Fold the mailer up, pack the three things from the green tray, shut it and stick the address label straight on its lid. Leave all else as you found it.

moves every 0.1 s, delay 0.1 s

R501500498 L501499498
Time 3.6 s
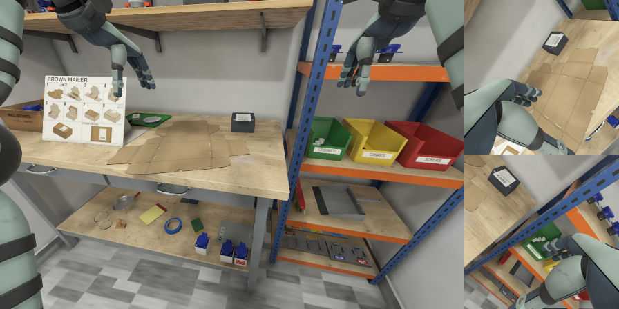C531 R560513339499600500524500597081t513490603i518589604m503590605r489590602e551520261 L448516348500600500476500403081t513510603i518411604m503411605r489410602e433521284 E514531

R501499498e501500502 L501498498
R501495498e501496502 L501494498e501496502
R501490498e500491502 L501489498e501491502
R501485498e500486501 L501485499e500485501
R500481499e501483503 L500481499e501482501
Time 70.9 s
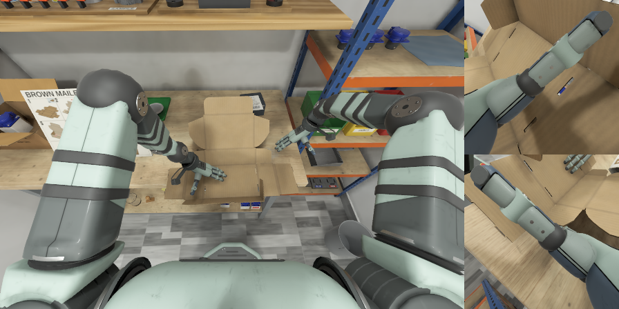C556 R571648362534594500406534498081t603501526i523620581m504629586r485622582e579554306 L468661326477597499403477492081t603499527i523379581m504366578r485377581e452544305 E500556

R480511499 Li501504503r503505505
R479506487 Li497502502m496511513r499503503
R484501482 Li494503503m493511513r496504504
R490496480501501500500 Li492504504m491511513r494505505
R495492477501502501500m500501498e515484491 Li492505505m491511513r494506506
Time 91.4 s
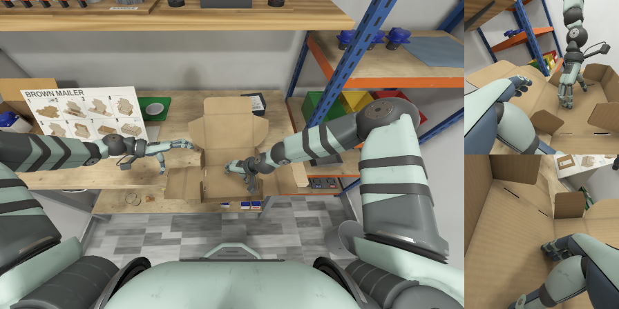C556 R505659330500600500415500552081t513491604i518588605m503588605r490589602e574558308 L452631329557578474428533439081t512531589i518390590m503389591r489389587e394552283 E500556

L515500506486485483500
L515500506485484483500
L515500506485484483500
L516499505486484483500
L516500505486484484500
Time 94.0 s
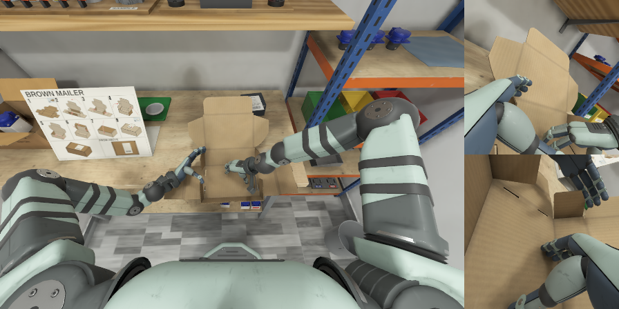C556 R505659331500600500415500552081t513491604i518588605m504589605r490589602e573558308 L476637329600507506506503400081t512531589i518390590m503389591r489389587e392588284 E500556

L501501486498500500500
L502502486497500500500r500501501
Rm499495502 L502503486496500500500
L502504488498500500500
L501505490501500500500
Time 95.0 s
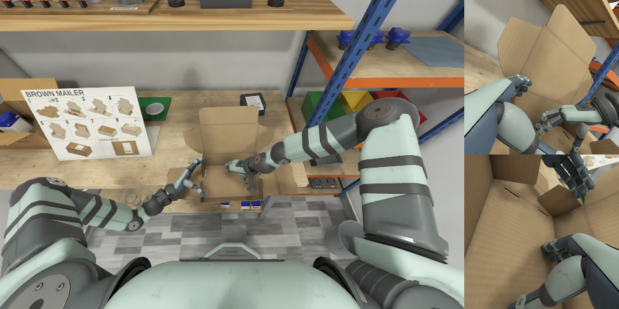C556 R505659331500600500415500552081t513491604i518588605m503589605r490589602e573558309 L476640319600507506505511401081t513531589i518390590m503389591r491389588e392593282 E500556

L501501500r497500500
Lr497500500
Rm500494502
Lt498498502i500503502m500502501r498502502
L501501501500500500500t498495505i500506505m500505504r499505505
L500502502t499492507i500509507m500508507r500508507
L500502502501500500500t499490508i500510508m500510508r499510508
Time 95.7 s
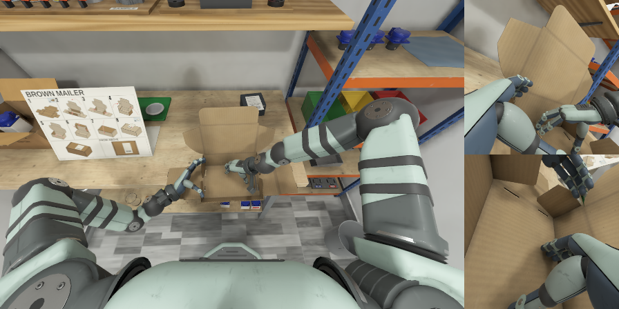C556 R505659331500600500415500552081t513491604i518588605m503589605r490589602e573558309 L476640318600507506505512401081t514530591i518392592m503391592r490391589e392594282 E500556

L500502502502500500500t498492506i500511508m500511508r499511507
L500501503t498494504i500511507m500512507r499512507
Rm500494503 L500502503501500500500t497496502i500512506m500512505r499512506
L500502503502500500500t497495502i500512504m500512503r499512504
L501502503502501500500t497494503i500506502m500511501r499512502
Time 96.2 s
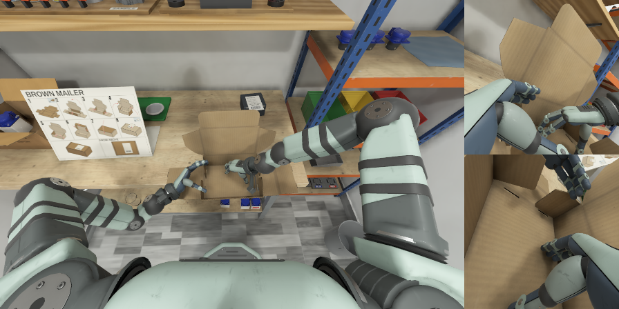C556 R505659331500600500415500552081t513491604i518588605m503589605r490589602e573558309 L476641320600507506505515401081t516518600i518409603m503408604r491407600e393595283 E500556

L500502503502501500500t496493503i500503500m500506500r499506500
L500502503502500500500t497493503i500504500m500504500r499505500
Rm500495501 L500502503t497491502r499502500e499504497
L500501503502500500500t498499500i500501500e498504496
L499501503t499494501i500504500m500502500e498504496
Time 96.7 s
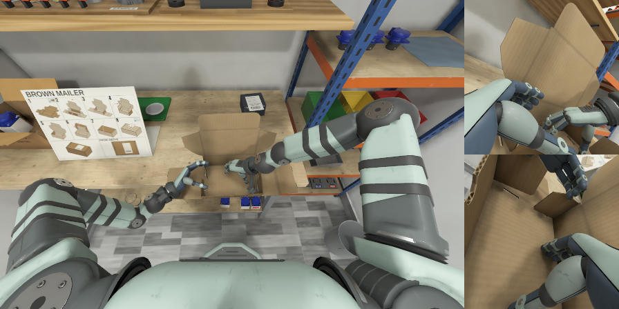C556 R505659331500600500415500552081t513491604i518588605m504588606r490589602e573558309 L475641321600507506504518402077t514508604i518419605m503419605r491419602e393596282 E500556

L499502504501500500500t499493502i500505501m500503500e499505496
L499502504502500500500t499493502i500505501
L500502504t499495501
L500502504501500501500
L499502504501500501500
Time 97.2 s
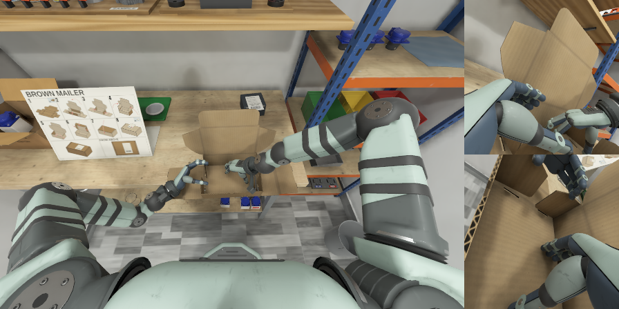C556 R505659331500600500415500552081t513491604i518588605m503589605r490589602e573558309 L475642323600507506504522403065t514500606i518424606m503422605r492419602e393598281 E500556

hold
L500503502500500500500
hold
Rm500494502
hold
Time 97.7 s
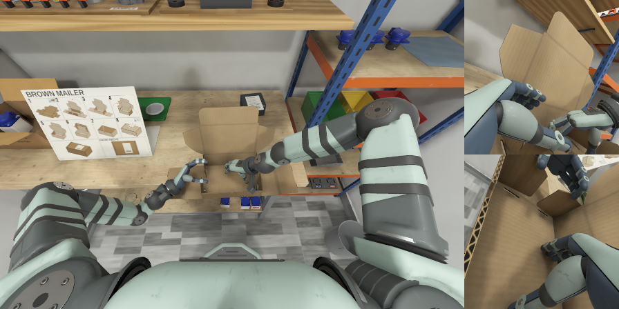C556 R505659331500600500415500552081t513491604i518588605m503589605r490589602e573558309 L474642324600507506504525403063t514498606i518424606m503422605r492419602e393598282 E500556

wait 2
L501504501498500500500
L501505501497500500500
L501506501
hold
Rm500493501 L500505501
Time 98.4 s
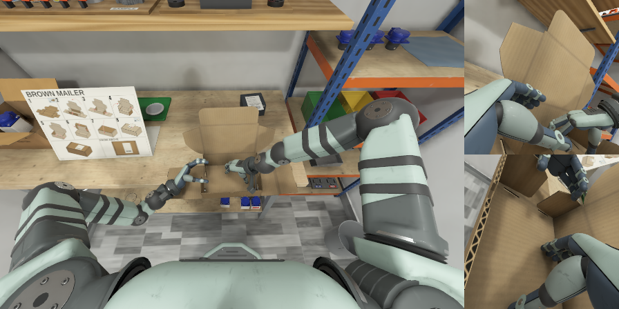C556 R505659331500600500415500552081t513491604i518588605m503589605r490589602e573558309 L475642325600507506504524403062t514498607i518424606m504422605r493419602e394598282 E500556

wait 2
L500506501497500500500
hold
L499507500496500501500
Rm500493502 L499507500
L500507500
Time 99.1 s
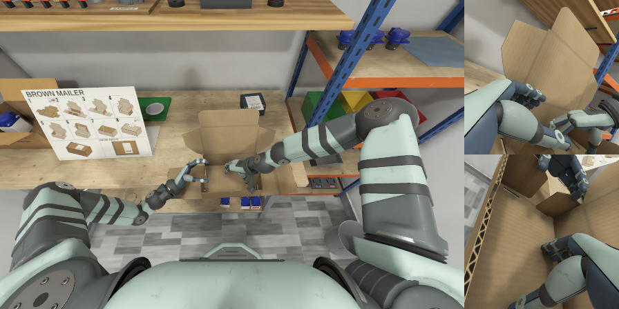C556 R505659331501600500415500552081t513491604i518588605m503589605r490589602e573558309 L475642325600507506504523403062t515497607i518424606m504422605r494419602e394598282 E500556

Rm500492503
hold
hold
R504503497t500499499i500501499m500493502r500501500 L499507501
R504496497t500498500 L499508500
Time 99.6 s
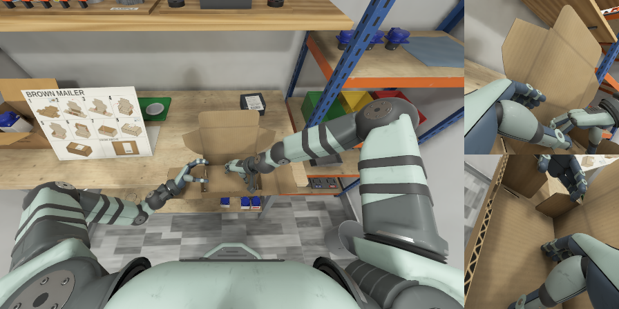C556 R505659331501600500415500552081t513491604i518588605m503589606r490590602e573558309 L475643325600507506504522403061t515496607i518424606m504422605r494420602e394598282 E500556

R504483497m500493502
R503468497i500503499m500498500 L500509499
R505454496m500505499
R510450495500499500500m500506498e518465479
R522466493501497503500m500505498e536483477
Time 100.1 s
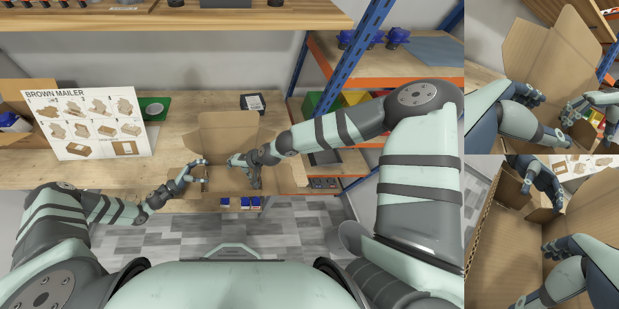C556 R507642329502600499415503552081t513489603i518588605m503586607r490591602e575547304 L475643325600507506504523403060t516496607i518424606m505422605r495420602e394599282 E500556

R536486490502494507500 L499508500
R548504488503491511500
R555515487504489514500
R557520487504489515500
R556521487505489514500
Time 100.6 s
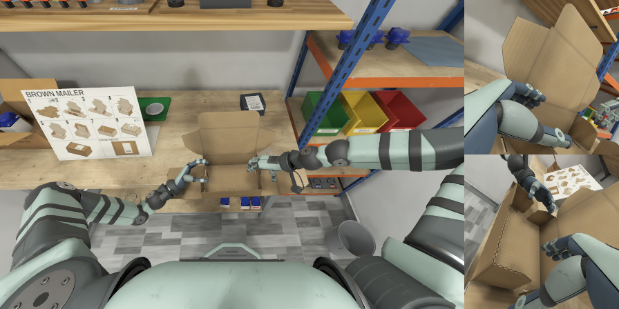C556 R531641323484599504409484538081t513489603i518588604m503590605r490591602e604550288 L474643325600507506504523403060t516496607i518424606m505422605r495420602e393599282 E500556

R555521488505489513500
R555521488505490514500
R555521488505491515500
R553521489505493514500
R540517491504497512500
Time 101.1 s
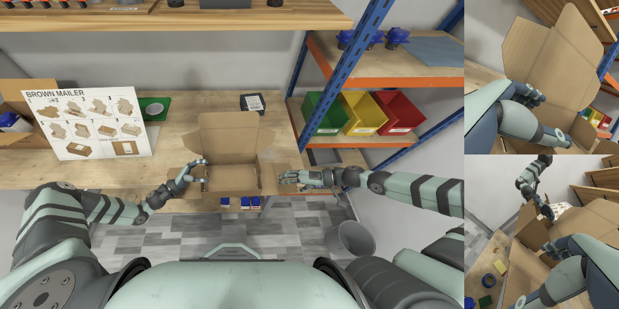C556 R562652316457590508412456518081t513489603i518588604m503590605r490591602e622567267 L474643325600507506504523403060t516496607i518424606m505422605r495420602e393599282 E500556

R526512494502501510500
R519509495501503508500
R519509496502504508500
R519509496502504508500
R516510496502503508500
